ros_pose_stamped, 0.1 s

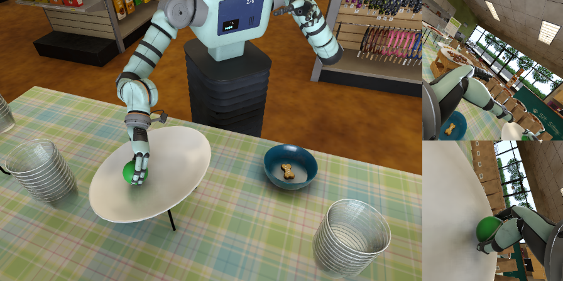R 545 -535 189, 21 -47 -86, 97 -3 25, 59, tips 14 7 105, 18 81 107, 3 77 105. L 430 -26 445, 32 -95 -5, -95 -32 -6, 81, tips 13 10 103, 18 -89 104, 3 -89 105. Camera 1019 -514 723, -65 26 -71, 41 91 -3
right_pose: {position: {x: 0.5452, y: -0.5349, z: 0.1888}, orientation: {x: 0.711, y: 0.651, z: -0.083, w: 0.252}}
right_gripper: {position: 0.0588}
right_thumb: {thumb_x: 0.0135, thumb_y: 0.0075, thumb_z: 0.1049}
right_index: {index_x: 0.0177, index_y: 0.0811, index_z: 0.1067}
right_middle: {middle_x: 0.0030, middle_y: 0.0766, middle_z: 0.1054}
left_pose: {position: {x: 0.4297, y: -0.0264, z: 0.4453}, orientation: {x: 0.575, y: -0.441, z: 0.572, w: 0.385}}
left_gripper: {position: 0.0806}
left_thumb: {thumb_x: 0.0127, thumb_y: 0.0102, thumb_z: 0.1033}
left_index: {index_x: 0.0178, index_y: -0.0890, index_z: 0.1043}
left_middle: {middle_x: 0.0034, middle_y: -0.0894, middle_z: 0.1053}

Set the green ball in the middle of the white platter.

right_pose: {position: {x: 0.5449, y: -0.5346, z: 0.2035}, orientation: {x: 0.711, y: 0.650, z: -0.082, w: 0.253}}
right_gripper: {position: 0.0411}
right_thumb: {thumb_x: 0.0133, thumb_y: 0.0179, thumb_z: 0.1045}
right_index: {index_x: 0.0176, index_y: 0.0755, index_z: 0.1075}
right_middle: {middle_x: 0.0041, middle_y: 0.0676, middle_z: 0.1043}
left_pose: {position: {x: 0.4297, y: -0.0264, z: 0.4453}, orientation: {x: 0.575, y: -0.440, z: 0.572, w: 0.385}}
